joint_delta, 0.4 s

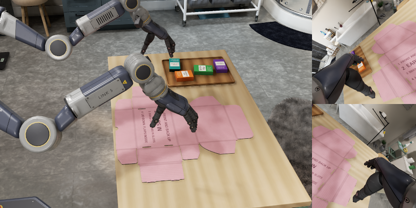R joints 21 71 -46 54 36 -79 18, 700 -212 1050, -7 0 -100, 100 -3 -7, 96, tips 15 -12 123, 21 106 124, 4 106 125, -13 107 122, -28 104 102. L joints -9 69 28 49 -20 -81 -14, 712 214 1050, -7 1 -100, -100 3 7, 96, tips 15 12 123, 21 -106 124, 4 -106 125, -13 -107 122, -28 -104 102. Torso joints 638. Base. Camera 524 -1054 1783, 12 79 -61, 99 -14 1

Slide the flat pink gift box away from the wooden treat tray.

R503505491500509501504500t500500500 L496506513496488502496500 T477 B500500500
